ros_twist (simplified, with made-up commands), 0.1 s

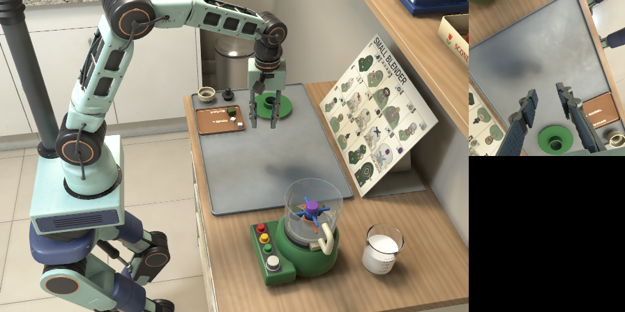R 500 89 169, 0 0 -100, -98 18 0, 39. Base. Camera 246 -964 1080, 12 71 -70, 99 -16 0

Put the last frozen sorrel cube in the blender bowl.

twist: {linear: {x: -0.066, y: 0.260, z: -0.092}, angular: {x: 0.03, y: -0.01, z: 0.46}}
gripper: {position: 0.039}
cmd_vel: {linear: {x: 0.000, y: 0.000}, angular: {z: 0.00}}
